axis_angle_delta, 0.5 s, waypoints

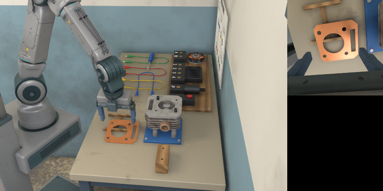R 131 -365 919, 15 6 -99, 37 -93 0, 103. Base. Camera -614 -989 1619, 70 48 -53, 55 -84 -3

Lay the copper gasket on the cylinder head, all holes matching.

position: 0.2 0.5 -5.9; rotation: 0.11 -0.26 0.96 3.3
base: 0.0 0.0 0.0
